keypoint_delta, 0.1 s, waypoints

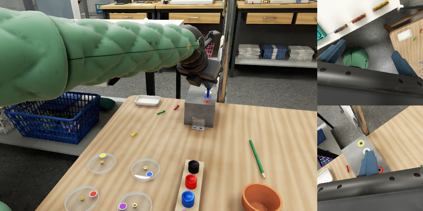R 144 284 638, 42 73 54, 78 0 -62, 0. L -193 51 973, 0 100 0, 59 0 -81, 110. Camera 407, -2 49 87, 100 3 0

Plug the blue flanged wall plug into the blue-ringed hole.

R500520500499500499499499499 L500501500500499500500499500
